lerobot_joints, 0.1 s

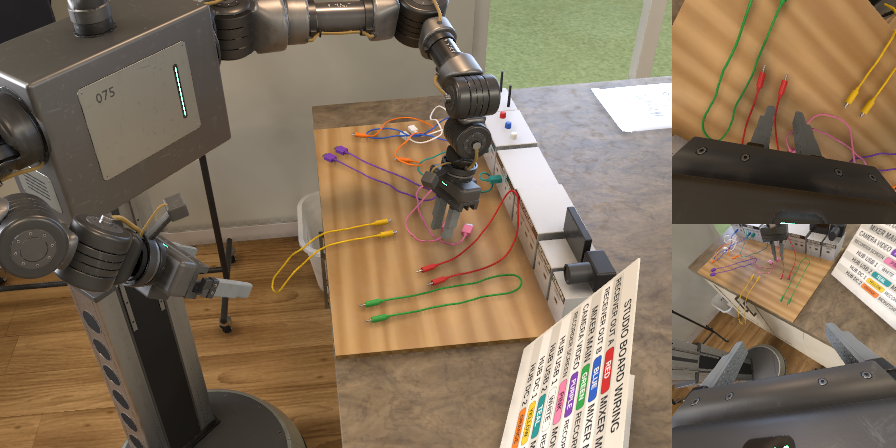R joints -50 130 43 130 -14 18 88, 433 -145 357, 5 75 -66, 100 -6 0, 110. L joints 84 56 -103 94 -69 9 -165, 477 392 105, -9 -22 -97, -93 37 0, 27. Torso joints 915. Base. Camera 1078 -603 1028, -52 59 -62, 77 63 -6
{"right_j1.pos": -50.0, "right_j2.pos": 130.2, "right_j3.pos": 43.2, "right_j4.pos": 129.5, "right_j5.pos": -14.1, "right_j6.pos": 17.8, "right_j7.pos": 88.1, "right_grip.pos": 100, "left_j1.pos": 83.8, "left_j2.pos": 56.4, "left_j3.pos": -102.9, "left_j4.pos": 93.8, "left_j5.pos": -68.6, "left_j6.pos": 8.5, "left_j7.pos": -164.6, "left_grip.pos": 24, "t1.pos": 915.0, "forward.pos": 0.0, "left.pos": 0.0, "turn_left.pos": 0.0}

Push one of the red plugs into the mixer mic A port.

{"right_j1.pos": -49.8, "right_j2.pos": 130.3, "right_j3.pos": 43.4, "right_j4.pos": 129.7, "right_j5.pos": -14.1, "right_j6.pos": 17.8, "right_j7.pos": 88.5, "right_grip.pos": 100, "left_j1.pos": 83.4, "left_j2.pos": 53.9, "left_j3.pos": -103.5, "left_j4.pos": 92.2, "left_j5.pos": -68.6, "left_j6.pos": 8.7, "left_j7.pos": -168.4, "left_grip.pos": 24, "t1.pos": 913.4, "forward.pos": 0.1, "left.pos": 0.0, "turn_left.pos": 0.0}
